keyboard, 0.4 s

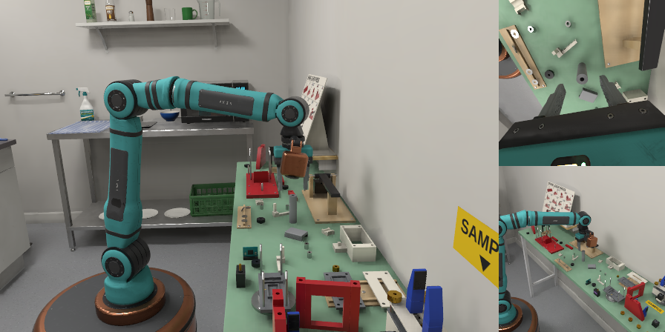R 122 370 1116, 0 100 0, 100 0 0, 65. Camera 490, -1 26 96, 100 3 0

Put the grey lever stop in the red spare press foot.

> d1 f18 w1 x24
